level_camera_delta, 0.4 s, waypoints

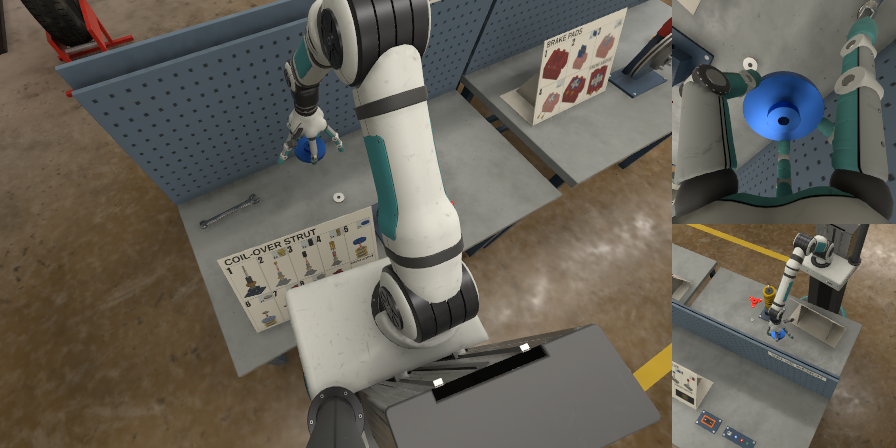R -78 727 619, -1 100 0, -26 0 96, 89, tips 0 -53 147, 95 -31 143, 31 43 147, -30 42 147, -90 -29 144. Base. Head -19 64. Camera 982, 0 90 44, 100 0 0

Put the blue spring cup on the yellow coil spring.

R602398467499519499486t500515497i505498497m492488497r508489498l499500500 B500500500
